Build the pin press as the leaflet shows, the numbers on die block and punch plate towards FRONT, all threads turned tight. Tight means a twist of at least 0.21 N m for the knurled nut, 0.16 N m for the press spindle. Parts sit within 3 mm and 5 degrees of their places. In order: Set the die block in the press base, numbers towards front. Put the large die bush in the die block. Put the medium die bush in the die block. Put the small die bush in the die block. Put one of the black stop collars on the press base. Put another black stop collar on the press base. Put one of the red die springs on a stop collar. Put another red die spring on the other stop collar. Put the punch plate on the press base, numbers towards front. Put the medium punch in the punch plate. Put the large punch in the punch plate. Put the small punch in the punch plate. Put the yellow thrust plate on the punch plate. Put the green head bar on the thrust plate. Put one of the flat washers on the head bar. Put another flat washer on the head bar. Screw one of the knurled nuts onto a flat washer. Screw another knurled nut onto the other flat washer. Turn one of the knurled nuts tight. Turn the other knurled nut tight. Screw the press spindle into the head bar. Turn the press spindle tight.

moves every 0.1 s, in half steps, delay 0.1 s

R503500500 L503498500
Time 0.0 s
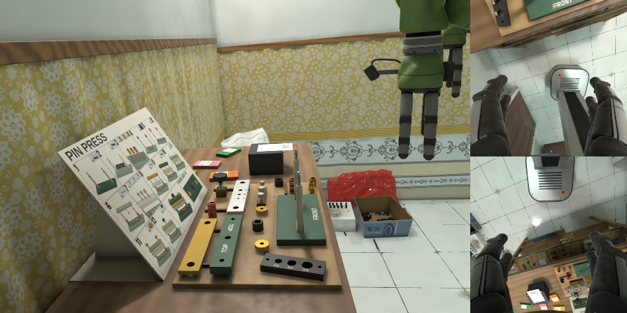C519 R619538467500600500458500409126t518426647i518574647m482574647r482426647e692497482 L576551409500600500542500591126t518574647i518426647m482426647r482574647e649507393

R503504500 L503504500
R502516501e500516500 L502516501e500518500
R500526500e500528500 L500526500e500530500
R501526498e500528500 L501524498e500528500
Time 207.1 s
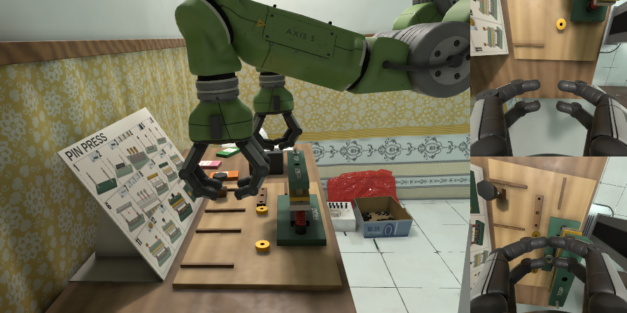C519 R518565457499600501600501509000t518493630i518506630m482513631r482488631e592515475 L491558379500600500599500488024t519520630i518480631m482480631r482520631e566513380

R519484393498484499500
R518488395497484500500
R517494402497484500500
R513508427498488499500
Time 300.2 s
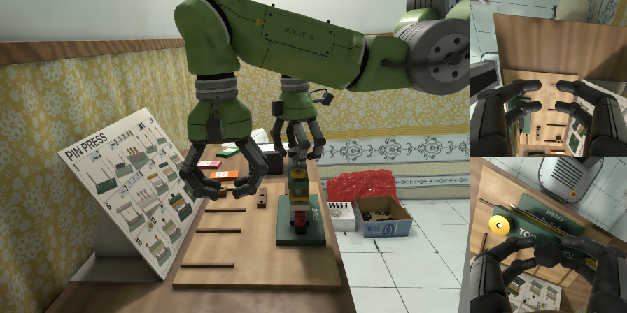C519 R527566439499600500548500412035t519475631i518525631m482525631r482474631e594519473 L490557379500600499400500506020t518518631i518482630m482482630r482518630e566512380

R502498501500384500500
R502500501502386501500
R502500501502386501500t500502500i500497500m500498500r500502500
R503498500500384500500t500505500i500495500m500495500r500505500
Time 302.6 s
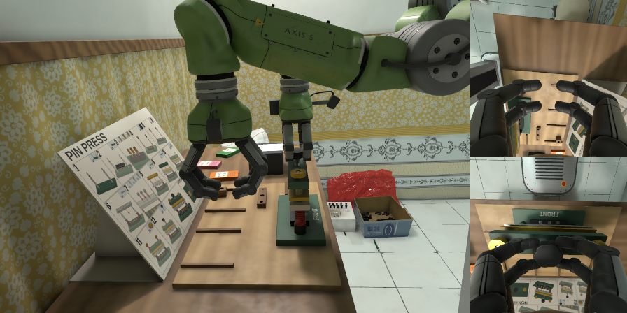C519 R527566439500600500481500402021t518480629i518518630m482517629r482482629e595516473 L490558379500600499400500506020t518518631i518482630m482482630r482518630e566512380

R504498501499616502500
R504498501500618500500t500506497i500488495
R503500500500618500500e500486500
R504498498499616502500
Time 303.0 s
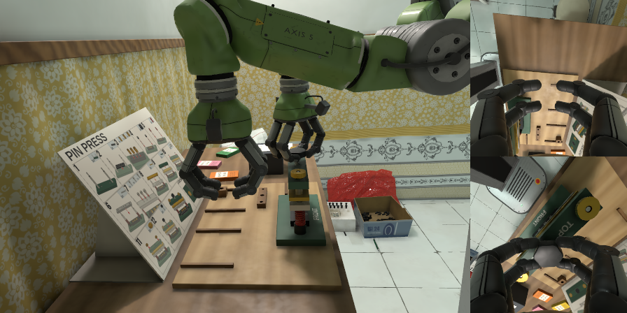C519 R527566439500600500412500453021t518480629i518518630m482517630r482482629e595512473 L490557379500600499400500506020t518518631i518482630m482482630r482518630e566512380

R504498498499616502500m500490495r500511494
R504498498500618500500
R504498498500618500500
R504498498500616500500e500492500
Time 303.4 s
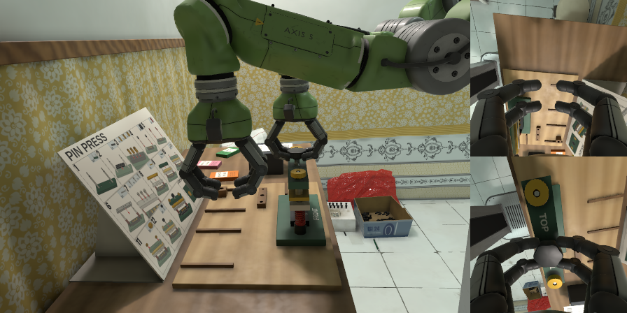C519 R527566439500600500408500538022t518480629i518518630m482517630r482482629e596508474 L490557379500600499400500506020t518518631i518482630m482482630r482518630e566512380

R504498498500616500500t500505498i500490496m500491496r500509496e500502500
R501498498500616500500t500502499i500496498m500496498r500504498
R501498498499612502500t500499500i500500501m500501500r500499500e500492500
R501498498499574502500t500499500i500501500
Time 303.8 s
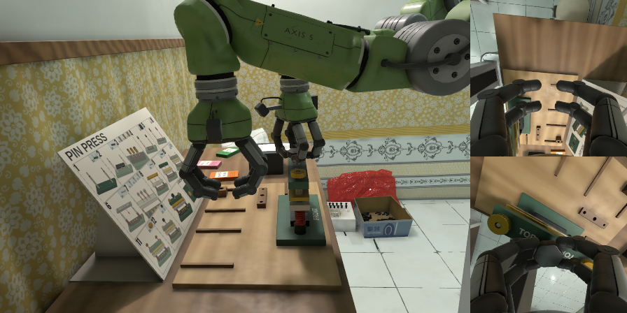C519 R527566439500600500470500596022t518480629i518518630m482517630r482482630e596507474 L490557379500600499400500506020t518518631i518482630m482482630r482518630e566512380

R501500498500528500500t500498500i500501500m500501500r500498500
Rt500498500i500502500m500501500r500498500
R503500500t500495501i500505500m500505500r500495500
Rt500496500i500506500m500506500r500494500
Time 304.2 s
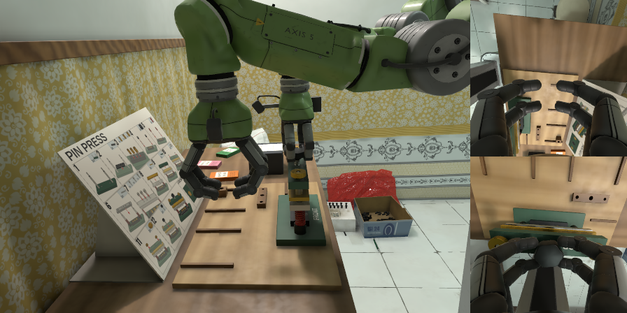C519 R527566439500600500504500600027t518478630i518520630m482520630r482480630e596506474 L490557379500600499400500506020t518518631i518482630m482482630r482518630e566512380

Rt500498500i500506499m500506500r500496500
R502500501500492500500i500503500m500503500r500498501
R502498501500450500500i500501500m500501500
R502498501500406500500t500500501i500499501
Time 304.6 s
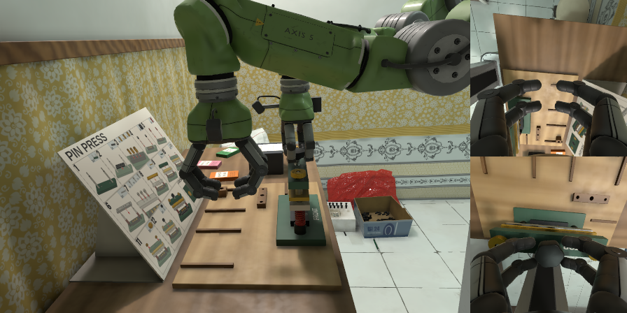C519 R527566438500600500501500600036t518474630i518527630m482526630r482475630e596506474 L490557379500600499400500506020t518518631i518482630m482482630r482518630e566512380

R502498501500388500500i500499500m500499500
R503500500500384500500i500499500
R503500500500382500500
R502498501500382500500
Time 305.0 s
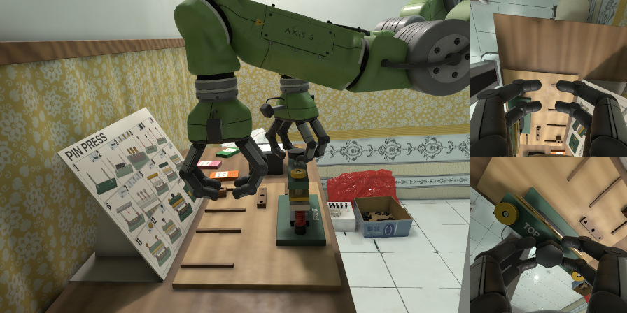C519 R527566438500600500430500572036t518474631i518526631m482526630r482474631e595509474 L490557379500600499400500506020t518518631i518482630m482482630r482518630e566512380

R502498501500384500500
R503500502500384500500
R502500501500382500500
R502500501500382500500
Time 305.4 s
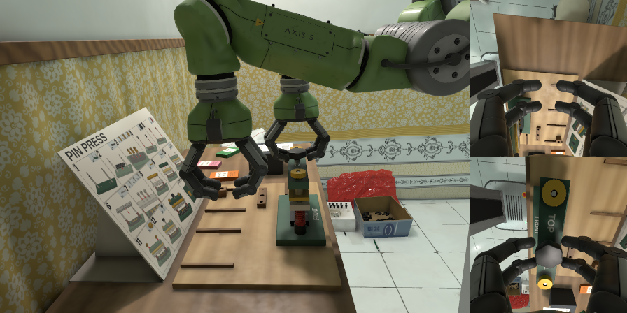C519 R527566439500600500400500492036t518474631i518526631m482525630r482474631e595512474 L490557379500600499400500506020t518518631i518482630m482482630r482518630e566512380

R503498500500384500500
R503498500500384500500
R502500501500384500500
R502500501500384500500
